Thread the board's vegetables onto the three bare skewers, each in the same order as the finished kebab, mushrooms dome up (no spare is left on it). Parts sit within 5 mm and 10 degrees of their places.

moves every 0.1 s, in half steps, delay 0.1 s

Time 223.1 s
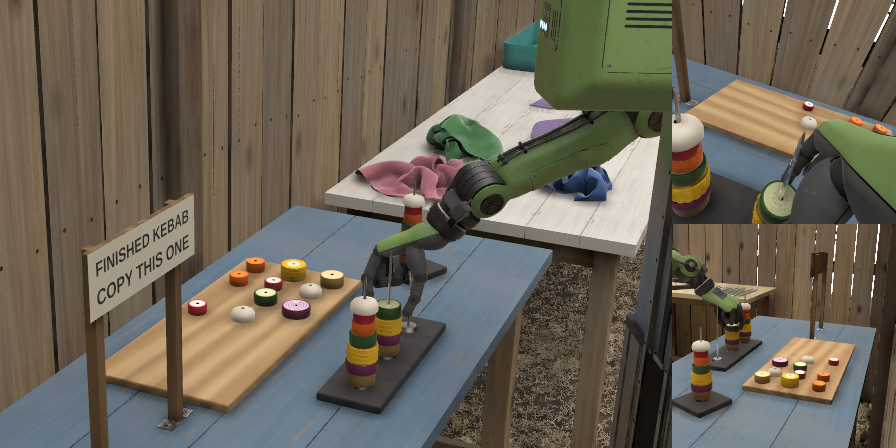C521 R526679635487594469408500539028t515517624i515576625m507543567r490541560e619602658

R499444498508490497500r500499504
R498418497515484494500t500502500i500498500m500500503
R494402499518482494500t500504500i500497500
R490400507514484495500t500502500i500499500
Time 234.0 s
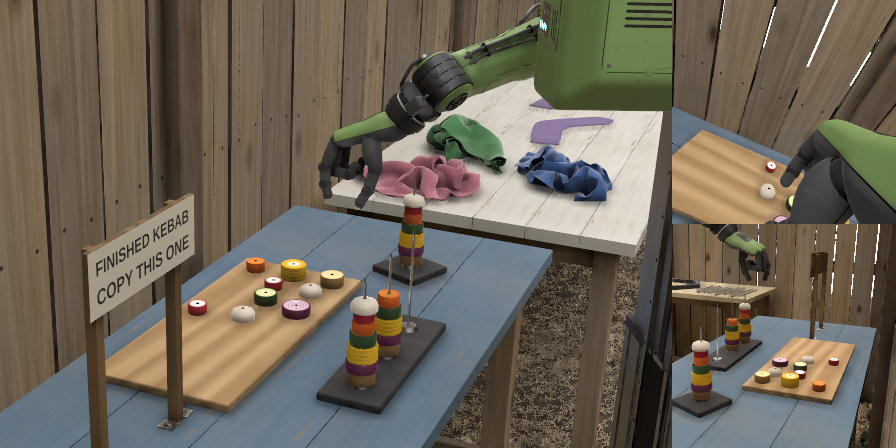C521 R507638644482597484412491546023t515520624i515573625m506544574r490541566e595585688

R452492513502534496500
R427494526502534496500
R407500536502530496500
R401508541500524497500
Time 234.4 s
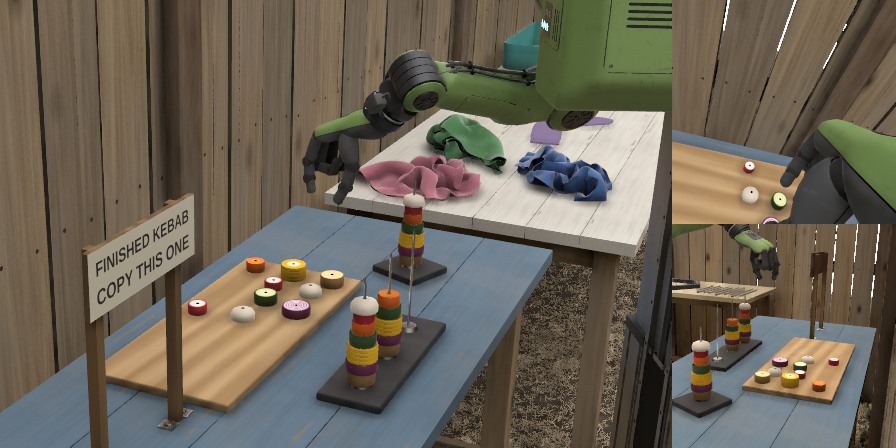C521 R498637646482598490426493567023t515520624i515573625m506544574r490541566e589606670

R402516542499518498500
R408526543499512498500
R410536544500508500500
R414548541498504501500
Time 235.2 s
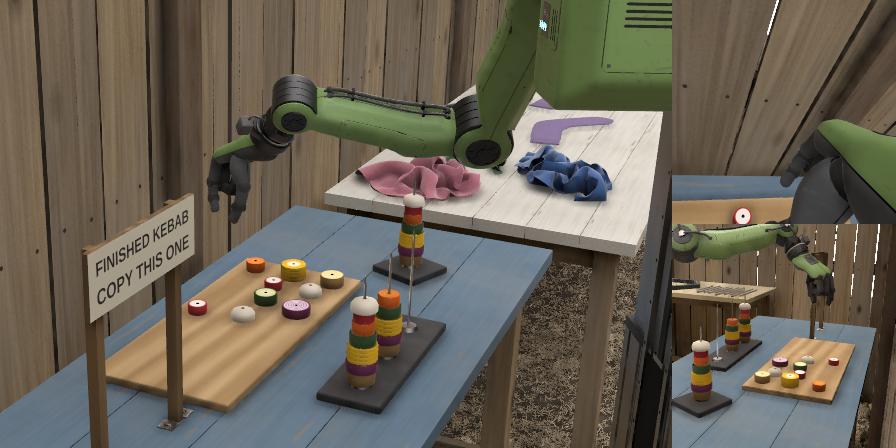C521 R459654661484598490437498578023t515520624i515573625m506544574r490541566e556615655

R463596525497494502500
R475594521498494501500
R486586515498492501500
R494570509501492502500
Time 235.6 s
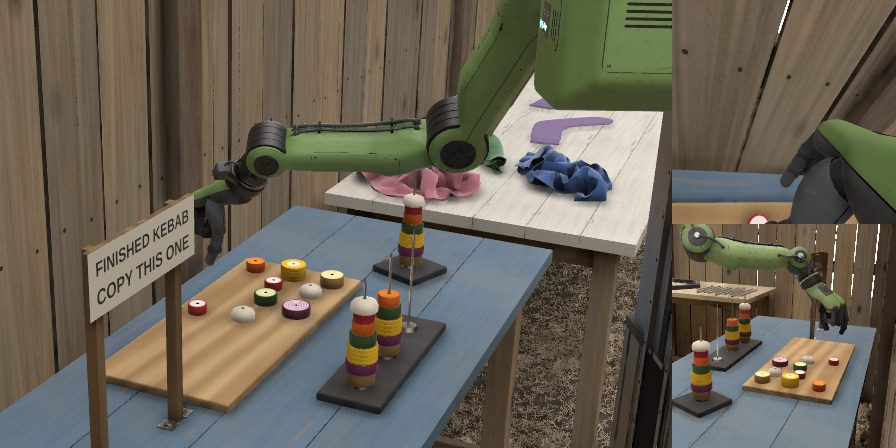C521 R450675665485598486434501575023t515520624i515573625m506544574r490541566e547615648

R500548507501494502500
R502524506
R502510503
hold
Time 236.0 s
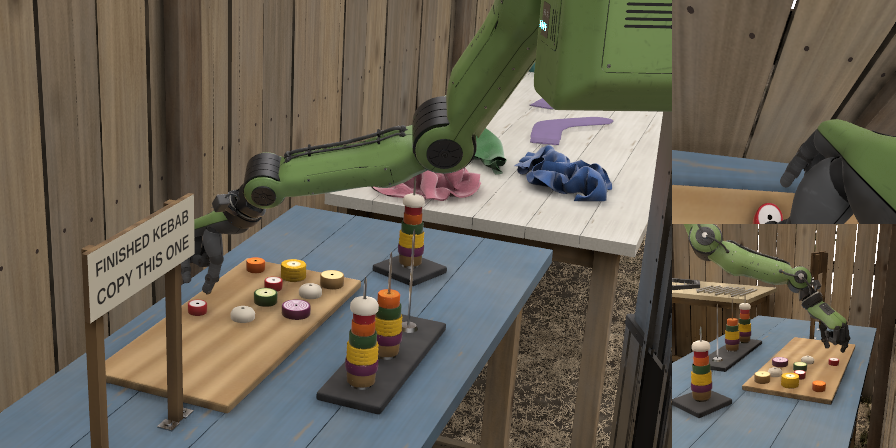C521 R449686666485598485430500572023t515520624i515573625m506544574r490541566e543615646

R500500500500500500500
hold
R500504500
R500516500500498500500
R500530500500496500500
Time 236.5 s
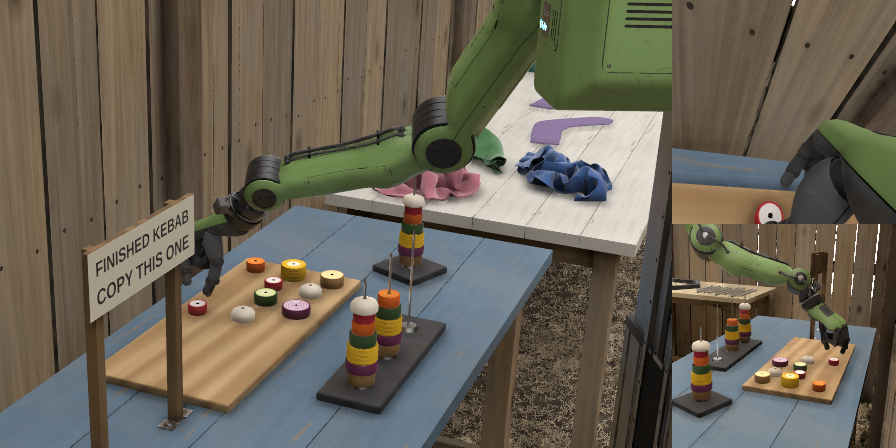C521 R449687666485598485430500572023t515520624i515573625m506544574r490541566e543614646

R500540500500494500500
R500538500t500505500i500495500
R500524500500496500500
R501510502i500495500
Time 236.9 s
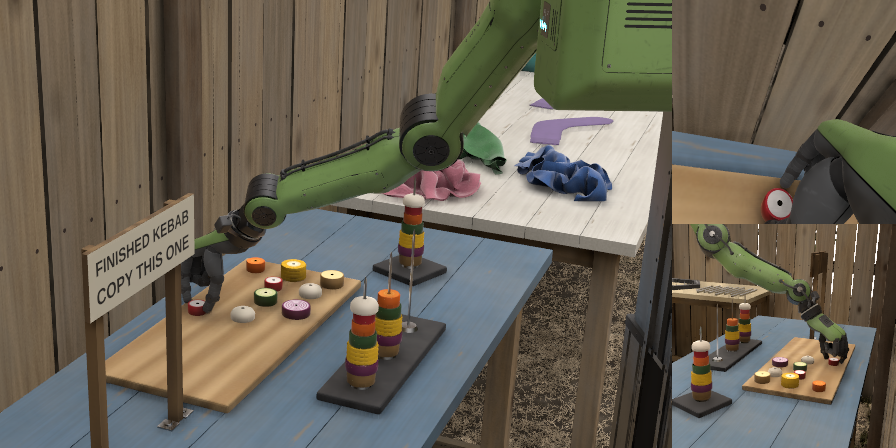C521 R449695666486598485428500569020t515523624i515571625m506544574r490541566e538613644

R501502502t500504500i500495500
Rt500501500i500499500
Rt500505499i500495499m500500499r500500499
Rt501508498i501492498m500500497r500500497
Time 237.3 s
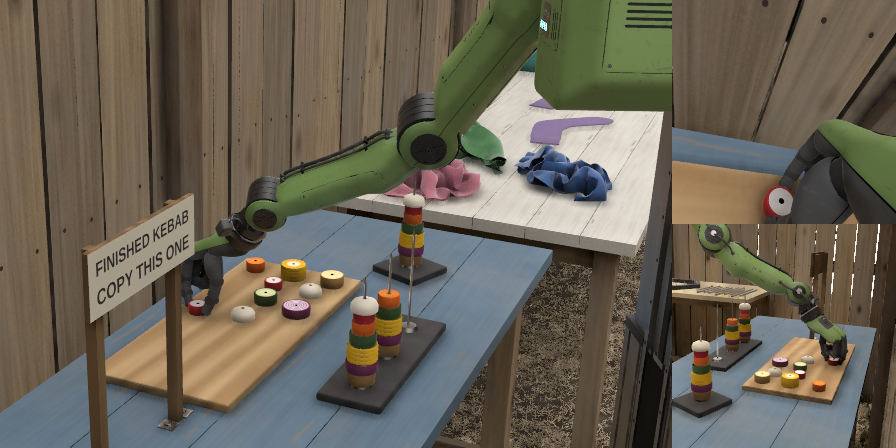C521 R449695666486598485427500569017t515525625i515569626m506544574r490541566e537613643

R500494500500502500500
R500480500t500509498i501491498m500500497r500500497
R509462496500504500500m500500497r500500497
R527448490500504500500m500500497
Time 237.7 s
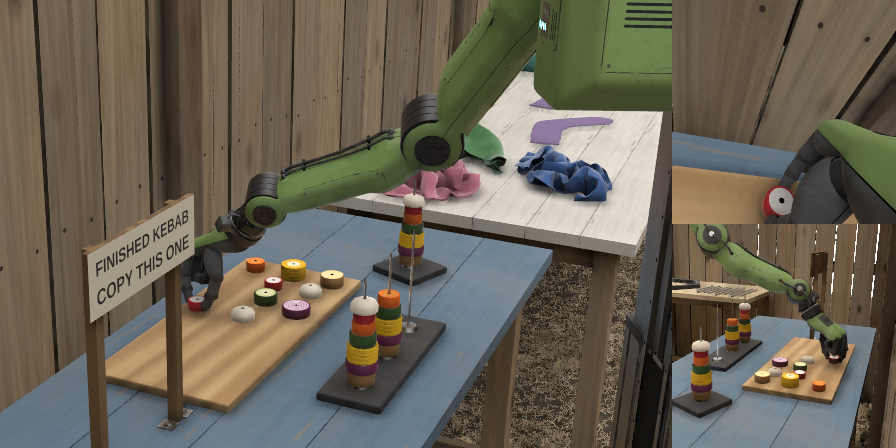C521 R449693666486598485428500570015t515526624i515568625m507544571r490541562e538613644

R547442480m500500497r500501497
R566438471501500502500
R578438465501496502500t501508498m500500497r500501497
R585442460503494500500
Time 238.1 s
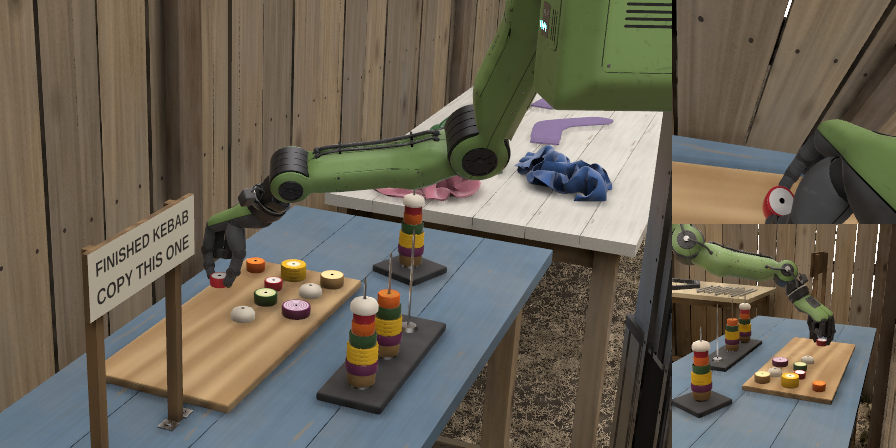C521 R460680662485598486429499571014t515526624i515567625m507544567r490542559e556618649

R586446459503492500500m500500497r500501497
R586448459501490502500
R588450457501488502500
R588454457501486502500m500501499
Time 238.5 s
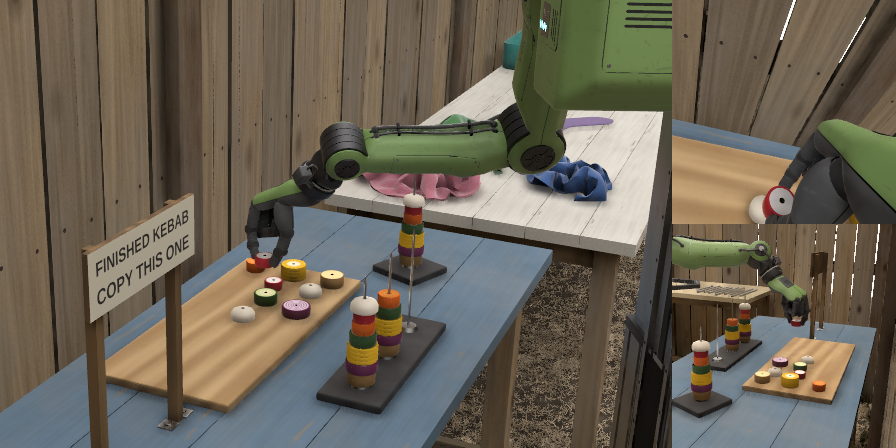C521 R479667654485598487425497566014t515526624i515567625m507544564r490543556e577617656

R591454458501482502500
R591456458500480500500
R591460458500476500500
R594462458500472500500
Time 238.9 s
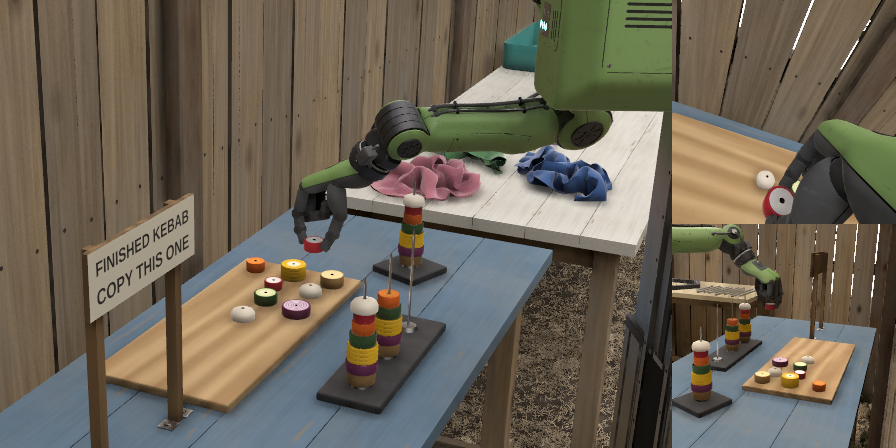C521 R499657646486598486417496555015t515526624i515567625m507545563r490543556e594609665

R594466458496470498500
R588472460495472496500
R577480466495474494500
R557492476496476495500
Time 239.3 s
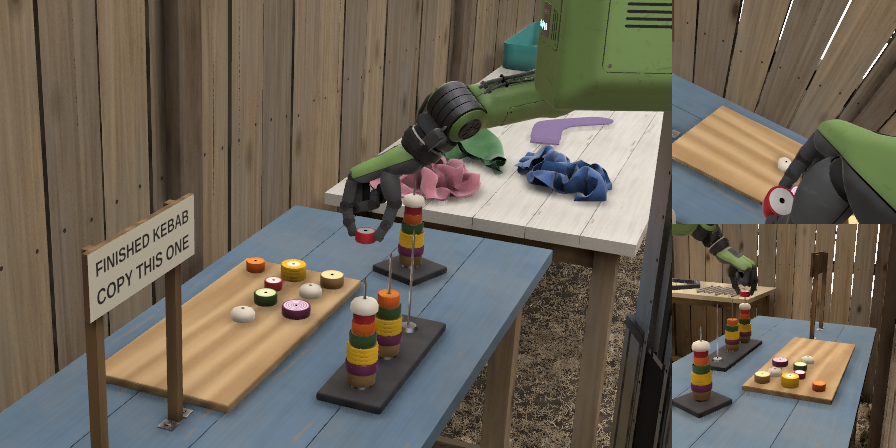C521 R518650637491598482407498536015t515526624i515567625m507545563r490543556e607594676

R537502485498478497500
R520510493
R510514497502496499500
R504510499
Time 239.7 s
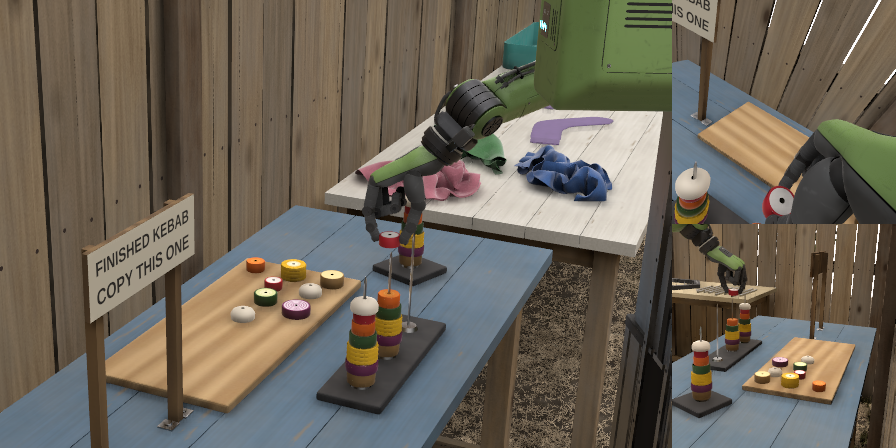C521 R525651634495598480403500525015t515526624i515567625m507545563r490543556e609585681

R502502499500500500500
R500500500
hold
hold
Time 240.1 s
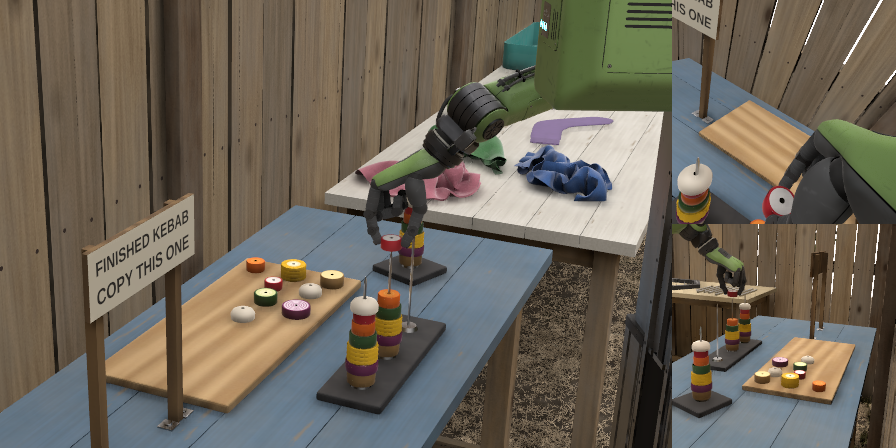C521 R525651634495598480403500524015t515526624i515567625m507545563r490543556e611587680

R500504500
R502508499
R502508499
R500510500500502500500
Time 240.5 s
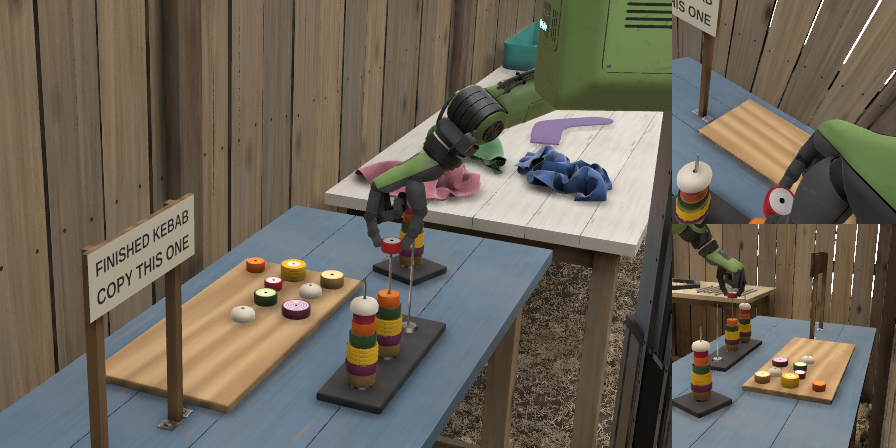C521 R525653634495598480403500524015t515526624i515567625m507545563r490543556e611587679

R500514500
R500522500500504500500t502508499
R500536500500504500500
R502550499500504500500
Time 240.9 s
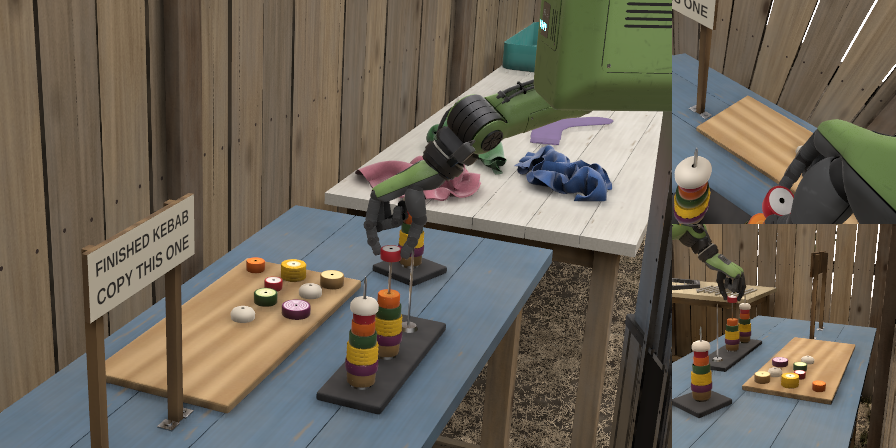C521 R525657635495598480404500527015t515526624i515567625m507545563r490543556e614590675

R500554497500504500500
R499550498t501506499i501494499
R498536501500502500500t500502500i500498500
R498522501t500499500i500501500
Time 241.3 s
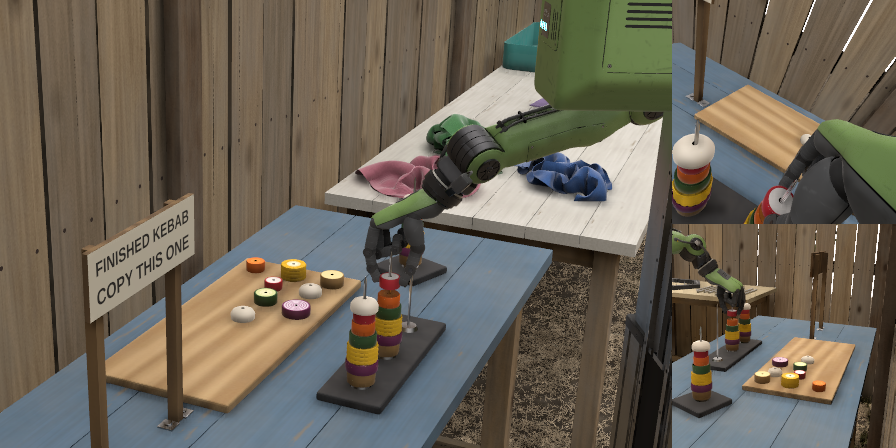C521 R525668634494598480404500529015t516526624i515568625m507545563r490543556e618598664

Rt500498500i500502500
Rt500497500i500503500
Rt500496500i500504500
Rt500496500m500499505r500498504
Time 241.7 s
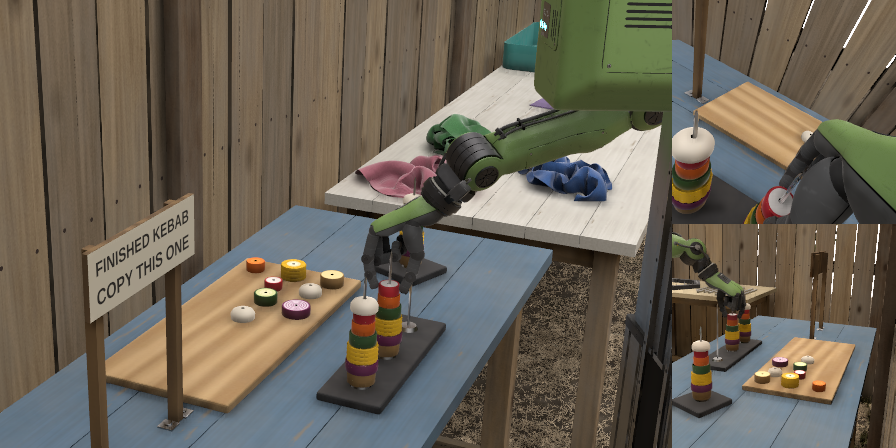C521 R525669634494598480404500529020t516523625i515571626m507545563r490543556e618600662

Rm500498507r500497506
Rt499498500i500502500m500499507r501498507
R500488500t499496500i500505500m500500506r500500506
R500470500
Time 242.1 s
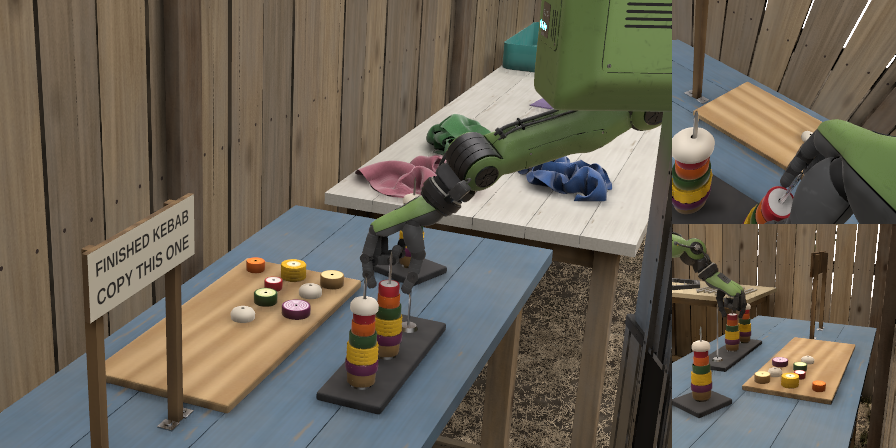C521 R525669634494598480404500529024t515520625i515574626m507543570r490540562e618600662

R500444500500496500500t500497500
R498422501m500500501r500500501
R482414509500502500500
R465418516501510502500
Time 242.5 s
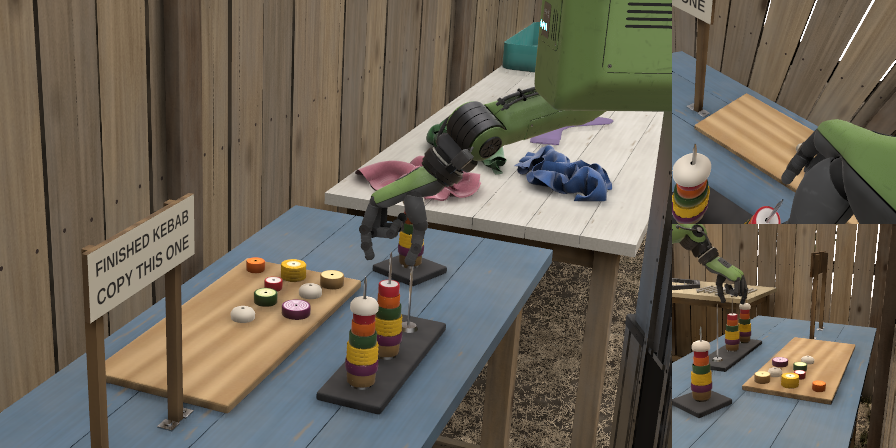C521 R525656635494598480404500528029t515516625i515578626m507543574r490540565e615593672

R448438524501520504500
R438462531502528506500
R438484531503532508500
R440498527504534505500
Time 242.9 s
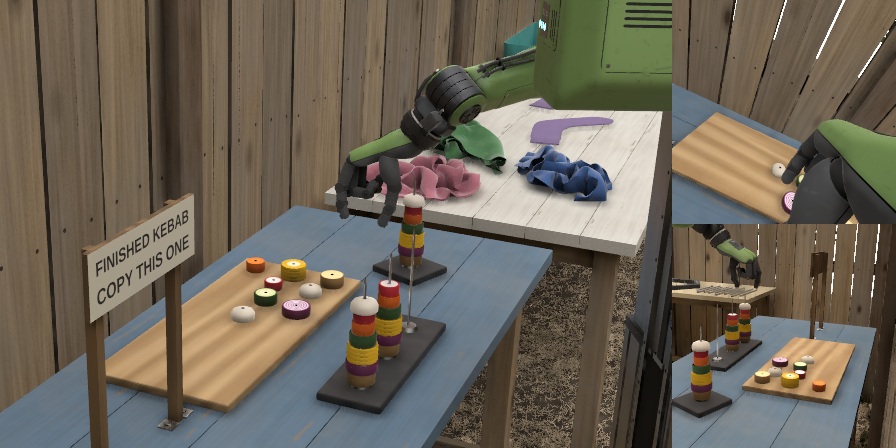C521 R513644641488598483410496543029t515516625i515578626m507543574r490540566e602587684

R434508529503534500500
R423516534503532498500
R414528539502528499500
R412538543499522498500
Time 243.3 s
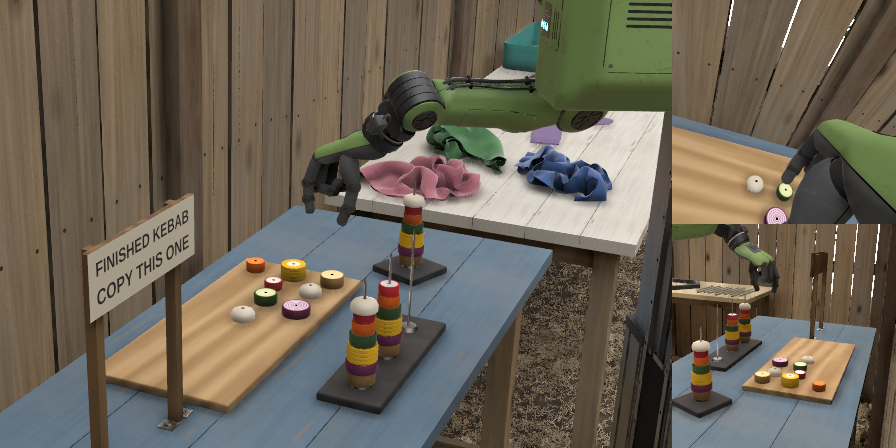C521 R498647647484598488423495564029t515516625i515578626m507543574r490540566e594604671

R418548543499516498500
R425554540499512498500
R431562538497508500500
R436570537497504500500
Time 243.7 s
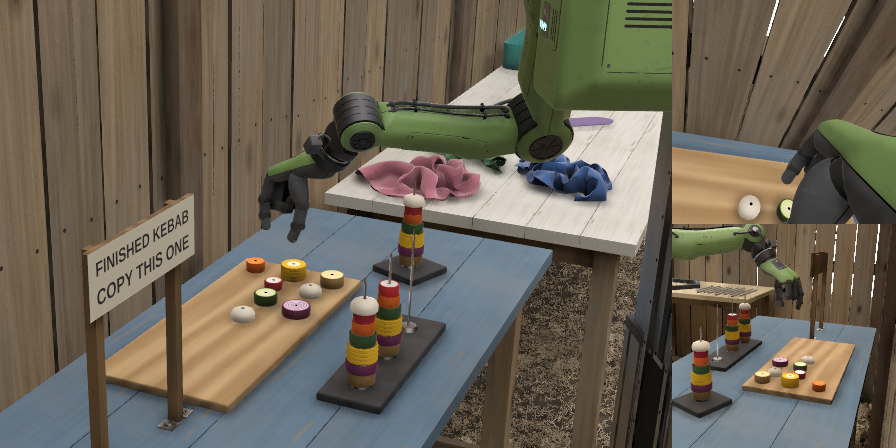C521 R481658655484598488431498572029t515516625i515578626m507543574r490540566e580614661

R447578532
R456584528497498500500
R471580521497496500500
R485570513498494501500
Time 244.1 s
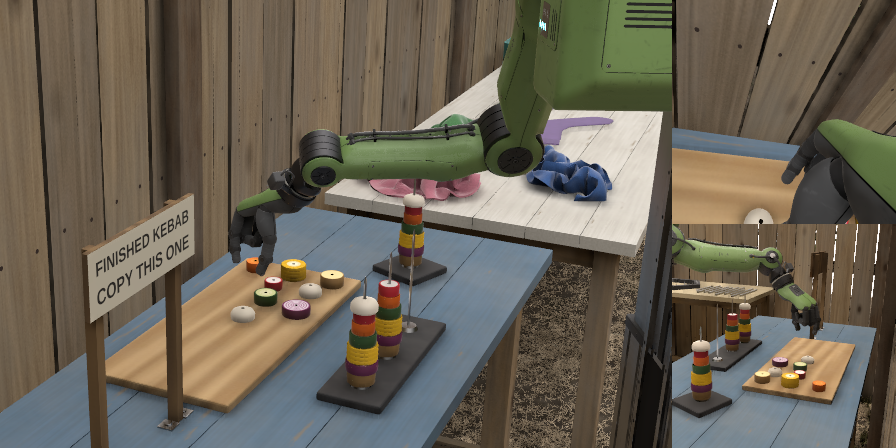C521 R469676661485598486431500573029t515516625i515578626m507543574r490540566e569618654

R494552509501494502500
R499532506500496500500
R501514504500498500500
R501504502
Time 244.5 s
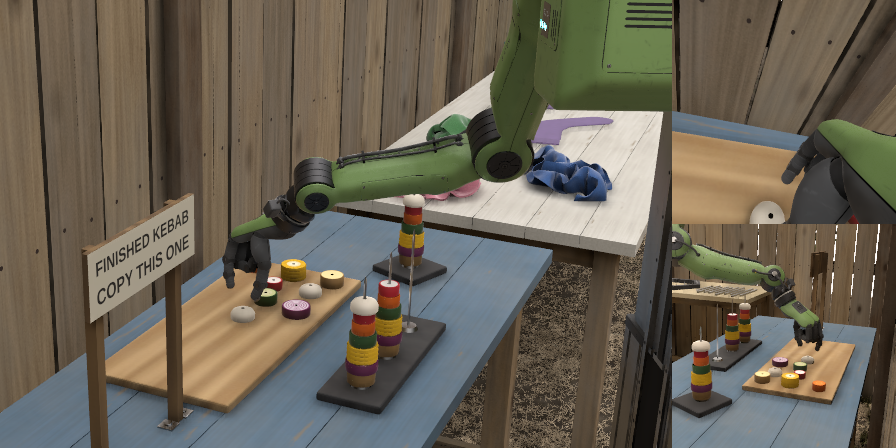C521 R468686662486598485429500570029t515516625i515578626m507543574r490540566e564619651

hold
hold
R501512502500498500500
R500528500500496500500
R500538500500494500500
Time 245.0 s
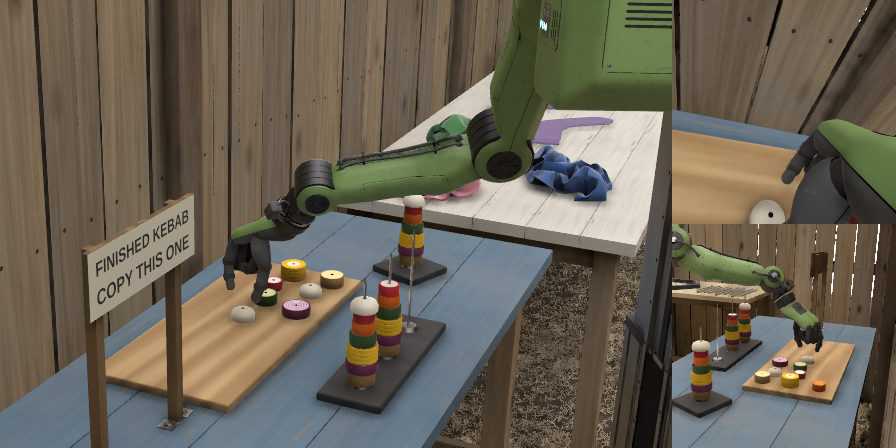C521 R468687662485598485428500570029t515516625i515578626m507543574r490540566e564619650

R498538501500494500500t500505500i500495500
R500528500t500506500
R500516500t500506500i500494500
Rt500505500i500494500
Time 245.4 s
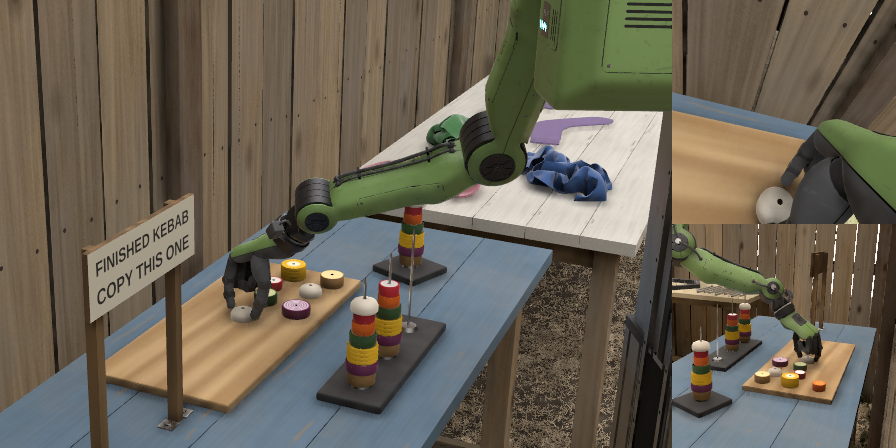C521 R468695662486598485426500567024t515520625i515574626m507543574r490540566e562620648

Rt500501500i500494500
Rt500504499i500496499
Rt500509498i501493498m500500497r500500498
R500498500t500510498i501493498r500500497
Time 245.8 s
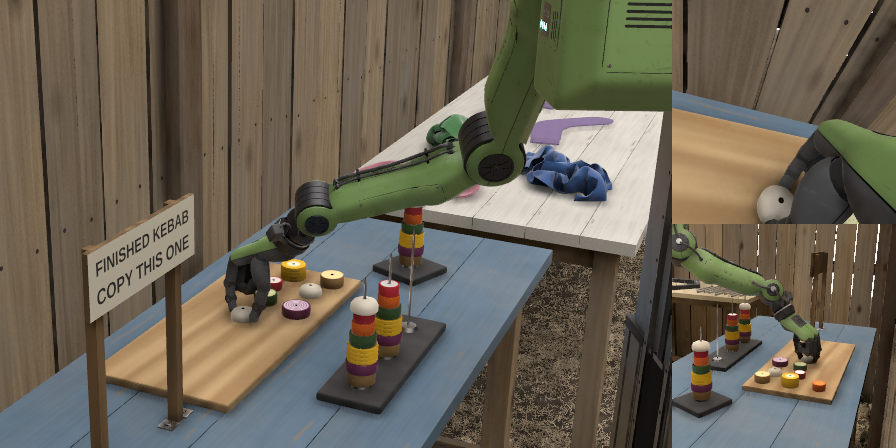C521 R468695662486598484426500567021t515521625i515570626m507543574r490540566e561620648

R500486500t500510498i501491498m500500497
R503470498500502500500t501509498m500500497r500500497
R518452491m500500497r500500497
R535436484500502500500m500500497
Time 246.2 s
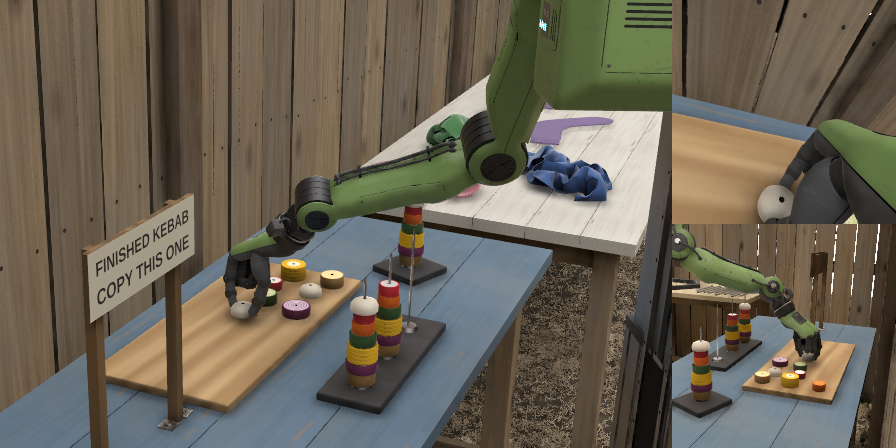C521 R468692662486598485426500568018t515524624i515570625m507543570r490540562e563619649

R553430474501498502500m500500497r500501497
R565432467501494502500
R572436462503490500500m500500497r500501497
R573438461503488500500
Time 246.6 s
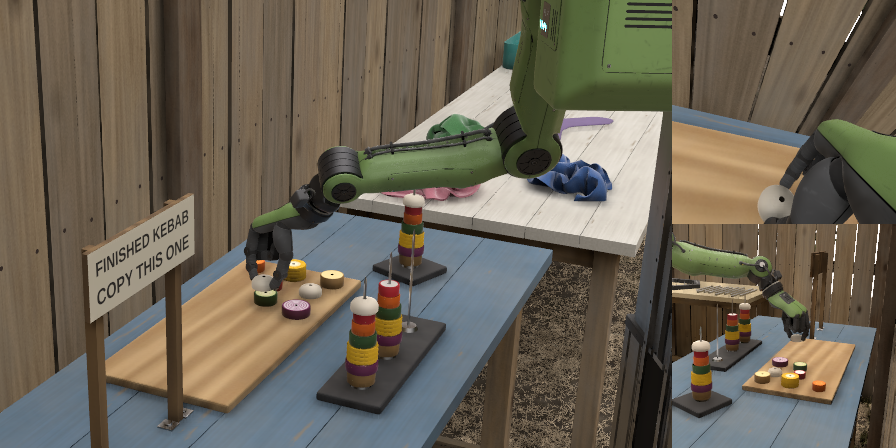C521 R479678658485598486426499567018t515524624i515570625m507543566r490541559e577618655

R576442461501486502500
R578446460501484502500m500501498r500501499
R579448459501480502500
R581448458501476502500
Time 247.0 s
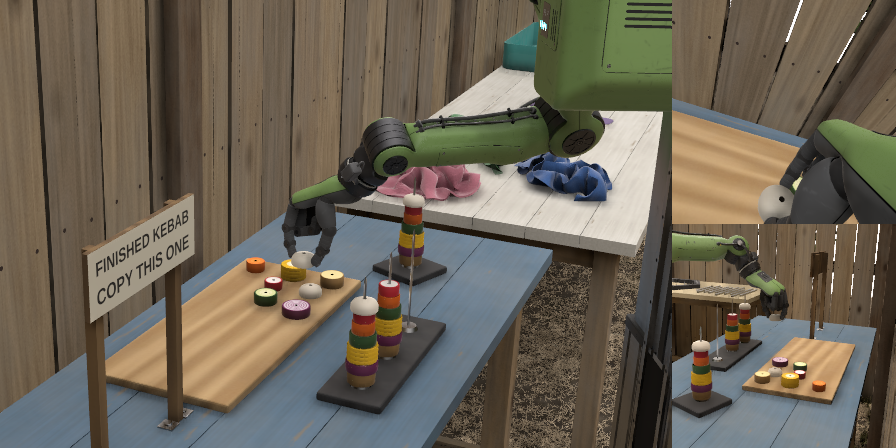C521 R495664650486598486419497559018t515524624i515570625m507544564r490542557e593611663

R581452458500472500500
R579456459497470500500
R578462460496472498500
R573470464495474494500
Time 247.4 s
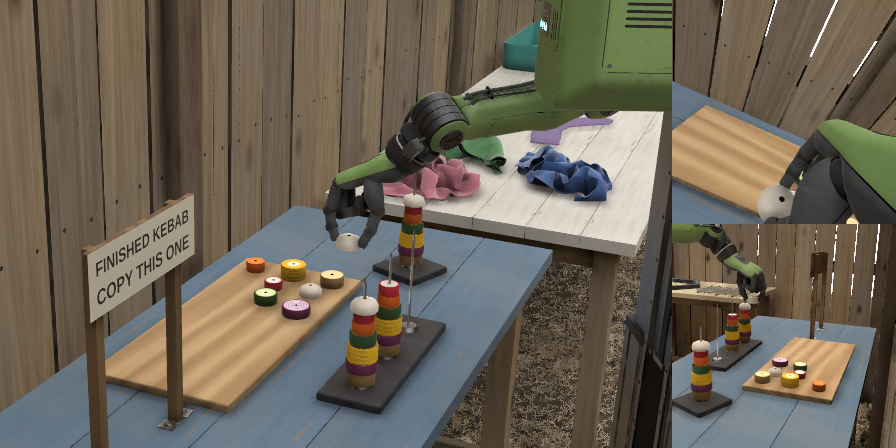C521 R512653641488598483409496542019t515524624i515570625m507544563r490543556e605597675

R555484474498476494500
R537496483499480496500
R520508490499488498500
R509514496
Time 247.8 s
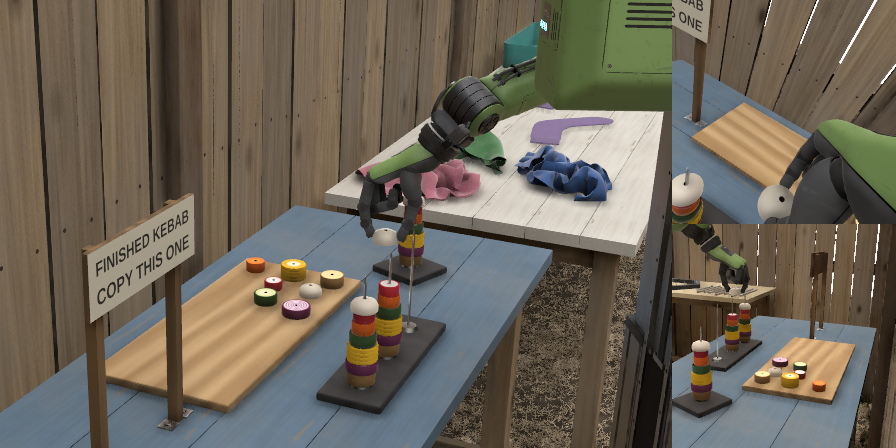C521 R524649635495598480403500525019t515524624i515570625m507544563r490543556e608585683

R504512499
hold
hold
hold
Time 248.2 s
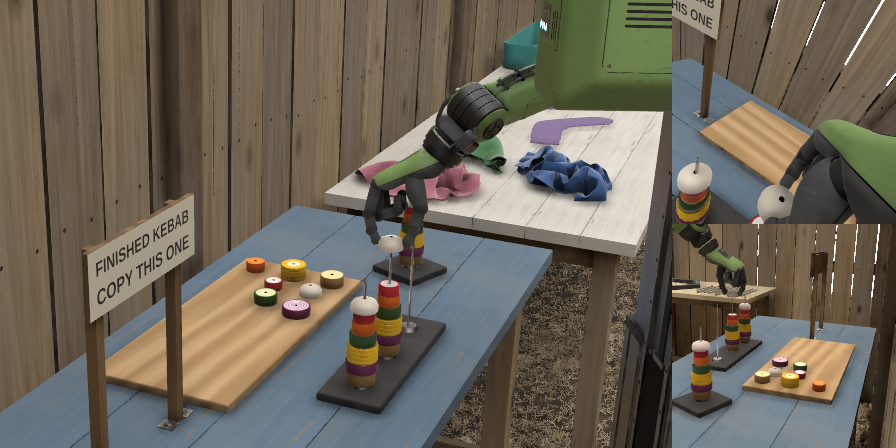C521 R525651635495598480403500523019t515524624i515570625m507544563r490543556e610586681

R500502500
R502506499
R503510498
R502512499500502500500
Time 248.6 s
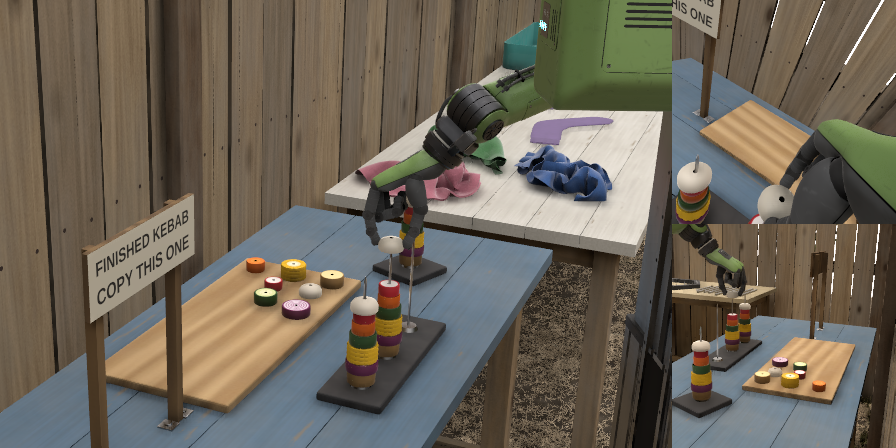C521 R525652635495598480403500523019t515524624i515570625m507544563r490543556e611586680

R500518500500504500500
R500528500500504500500
R500542500500506500500
R500550500500506500500t500506499i501493499
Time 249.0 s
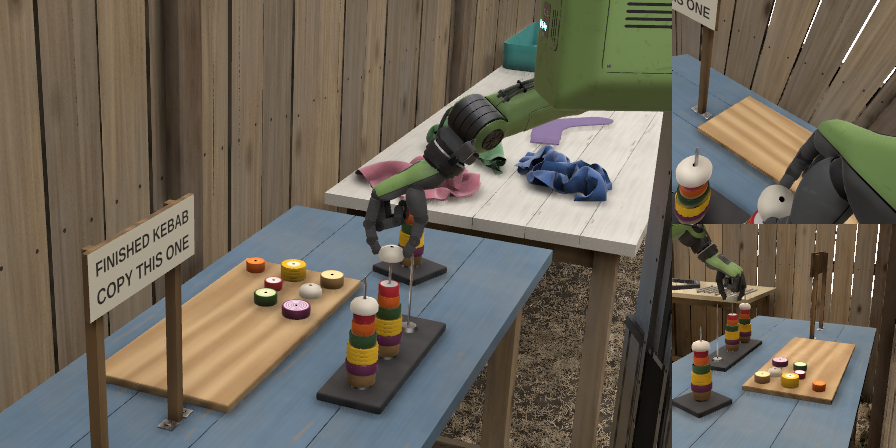C521 R526656635495598480403500525019t515524624i515570625m507544563r490543556e614590675

R499540498t500502500i500498500
R500526500t500499500i500501500
R500512500t500498500i500502500
Rt500497500i500503500
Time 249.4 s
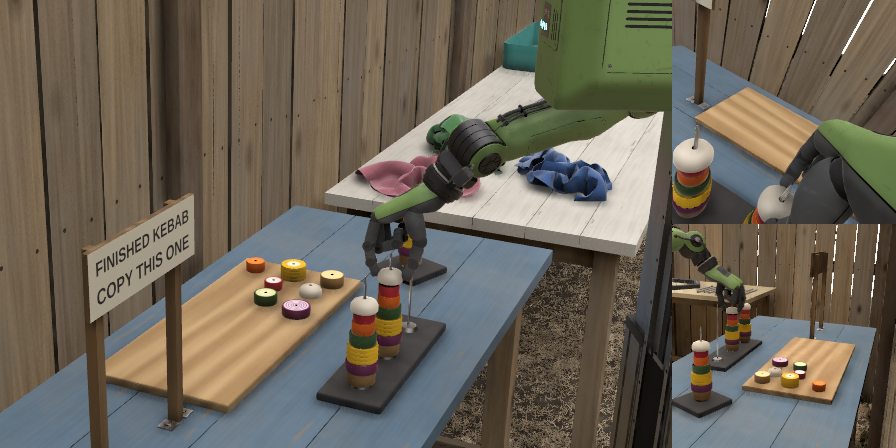C521 R526665635494598480404500528020t515523624i515571625m507544563r490543556e617597666

Rt500496500i500504500
Rt500495500i500504500m500499505r500499504
R500498500t500497500i500502500m500498507r500499505
R500486500t500495500i500504500m500498507r500499505
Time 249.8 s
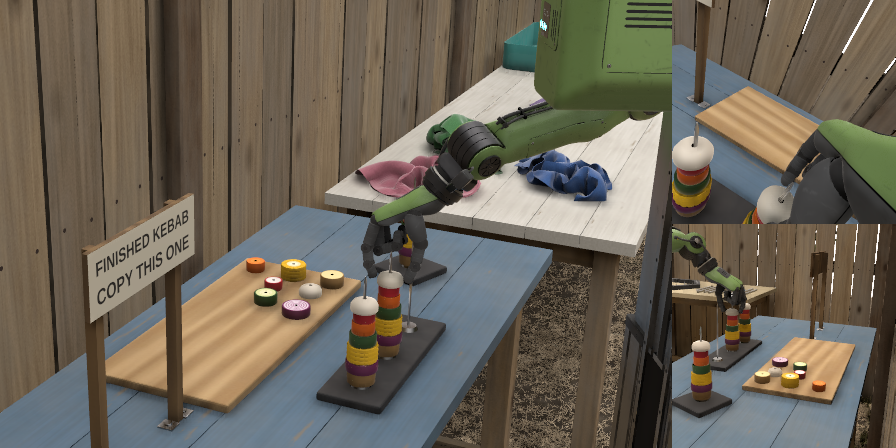C521 R526665635494598480404500528026t515519624i515576625m507544564r490542557e618597666

R500472500m499500506r500499505
R498446501500496500500m499501505r500499505
R497426500
R480430497500504500500
